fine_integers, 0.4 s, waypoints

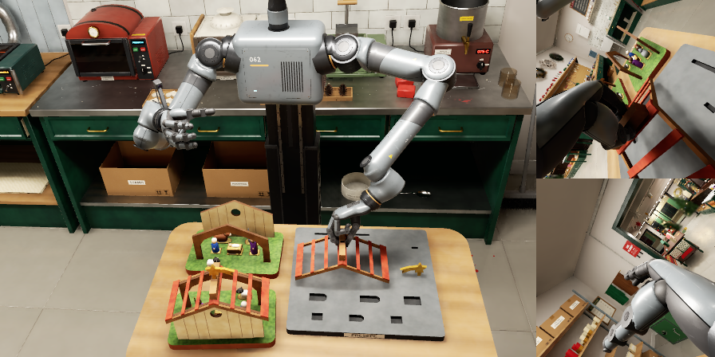R 614 -105 603, 12 98 17, 98 -15 13, 96, tips 17 -13 122, 29 106 123, 6 107 125, -18 107 121. L 507 232 136, 41 -11 -90, -5 99 -14, 12, tips 16 -32 123, 25 -60 125, 6 -61 124, -13 -41 61. Base. Camera 1660 284 1251, -78 -18 -60, -17 98 -7
61439,-10546,60261,-11166,-11195,-14846,9600,1683,-1270,12193,2906,10597,12349,560,10701,12461,-1797,10680,12108,50687,23238,13643,-1131,27120,-1743,1214,1646,-3213,12311,2469,-6023,12492,560,-6130,12438,-1324,-4051,6137,0,0,0

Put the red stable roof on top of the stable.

61410,-10544,60271,-11168,-11200,-14847,9600,1682,-1267,12195,2905,10594,12350,560,10697,12462,-1797,10676,12109,50642,23223,14301,-1133,27128,-1752,0,2028,-5910,11231,2369,-4426,11901,560,-4857,11894,-1323,-4052,5875,-1,1,0
